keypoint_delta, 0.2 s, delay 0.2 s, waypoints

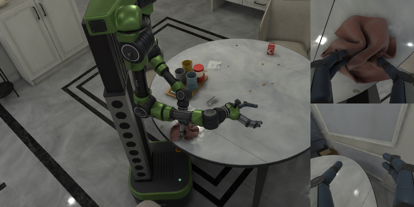R 324 1089 931, 96 26 -9, -10 0 -100, 95, tips 0 -57 146, 12 55 146, -12 55 146. L -28 1412 1151, 0 100 0, -29 0 -96, 72, tips 0 45 146, 12 -44 147, -12 -44 147. Base. Camera 2188, -10 71 70, 99 15 0

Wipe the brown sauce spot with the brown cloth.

R500500499499500508502499499t500499500i500501500m500501500 L500503500503500514495500488t500493500i500508500m500508500 B500500500
